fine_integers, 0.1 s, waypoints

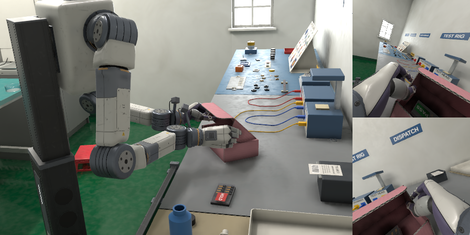R 477 -236 100, 91 16 -38, 29 -90 32, 0, tips 18 44 122, 16 59 126, 7 45 63, -10 43 56, -22 41 51. L 522 -45 96, 73 -56 -39, -68 -66 -32, 0, tips 16 -40 123, 19 -57 126, 7 -45 63, -10 -43 56, -22 -41 51. Base. Camera -353 -1232 657, 48 81 -35, 85 -53 -6
47674,-23611,9956,24369,6664,16902,0,1801,4388,12205,1551,5943,12589,675,4495,6255,-992,4296,5585,-2179,4139,5078,52221,-4459,9590,21809,-11983,16347,0,1565,-3999,12323,1884,-5704,12574,678,-4470,6284,-1033,-4298,5612,-2180,-4147,5107,0,0,0

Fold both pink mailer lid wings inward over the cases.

47834,-23385,9453,24560,6871,16841,5,1738,5674,11637,2021,3594,11638,671,4499,6249,-988,4245,5599,-2081,3970,5234,52267,-4688,9398,21767,-12096,16192,41,1350,-5519,11700,2017,-3546,11646,675,-4477,6284,-1048,-4329,5596,-2116,-4100,5154,25,14,6
